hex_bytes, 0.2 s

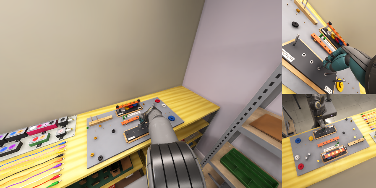R 9 539 436, 0 100 0, -44 0 90, 0, tips 13 33 104, 20 41 105, 5 41 105. Base. Camera 625, 0 55 83, 100 0 0

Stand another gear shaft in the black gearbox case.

7D37DB80F800800800FFF800800800800800800800800800800800800
